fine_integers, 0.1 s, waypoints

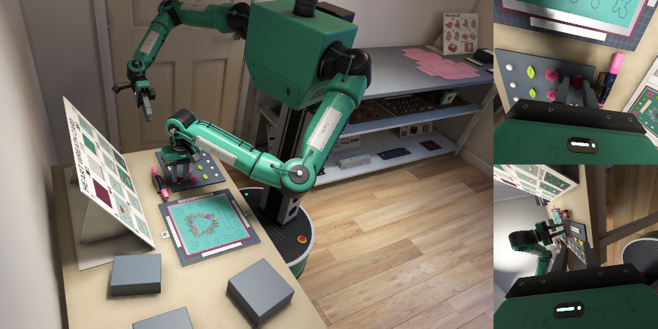R 487 -282 944, 29 85 -44, -15 -41 -90, 31. L 555 10 883, 0 0 -100, 95 -31 0, 26. Base. Camera 1092 727 1666, -61 -50 -62, -71 69 14
48695,-28200,94411,-20006,3373,-1993,3123,55470,955,88278,25353,18499,-56,2605,0,0,0

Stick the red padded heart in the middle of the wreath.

48686,-28201,94416,-20013,3312,-2104,3123,56031,2930,90199,25431,18342,-35,2300,-1,-6,1
